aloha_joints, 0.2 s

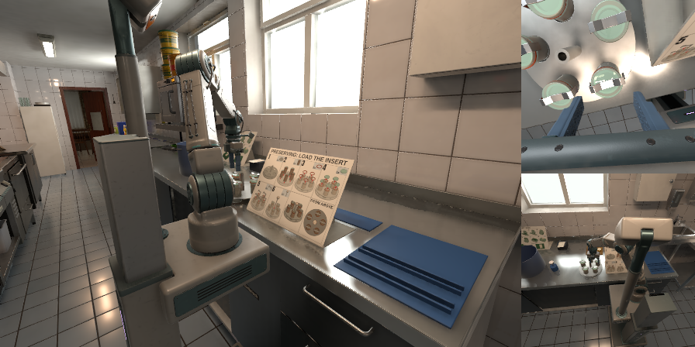R joints -80 20 -37 108 14 57 46, 357 344 176, 0 0 -100, -18 -98 0, 66. Torso joints 563. Base. Camera -233 -610 429, 59 76 -25, 79 -62 -3
[-1.388, 0.350, -0.648, 1.881, 0.251, 0.996, 0.809, 0.60, 0.563, 0.000, 0.000, 0.000]

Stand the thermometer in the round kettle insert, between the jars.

[-1.392, 0.349, -0.650, 1.882, 0.250, 0.996, 0.821, 0.60, 0.563, -0.001, 0.000, 0.000]
